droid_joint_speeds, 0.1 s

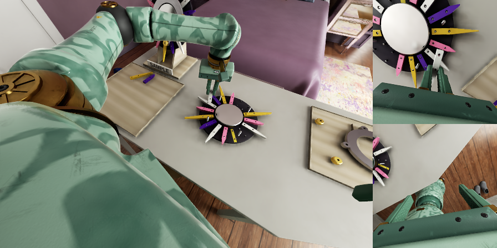R joints 122 43 -73 129 -110 130 -136, 384 -155 256, 0 0 -100, 0 -100 0, 110. L joints 104 54 -91 103 122 -106 119, 537 284 74, -2 0 -100, -61 80 2, 13. Torso joints 172. Base. Head 48 57. Camera 193 52 454, 36 40 -84, 74 -67 0

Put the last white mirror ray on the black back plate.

[0.00, 0.00, 0.00, 0.00, 0.00, 0.00, 0.00, 0.00, -0.08, -0.90, 0.13, -1.01, -0.07, -0.11, -0.86, 1.00, 0.000, 0.000, 0.000, 0.00, 0.00, 0.00]
